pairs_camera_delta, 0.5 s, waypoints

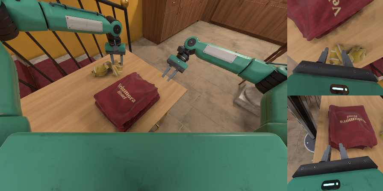R 133 -107 569, -59 76 27, -73 -65 22, 28. L -174 -218 639, -10 59 80, -99 -1 -12, 45. Base. Head 0 57. Camera 1382, 0 -54 -84

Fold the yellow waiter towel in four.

R: position x=-1 y=+0 z=+0 | L: position x=-69 y=+22 z=+30 rotation rx=+13.9 ry=-17.3 rz=-26.8 | base forward=+0 left=+0 turn_left=+0.0 | head pan=+0.0 tilt=-0.1
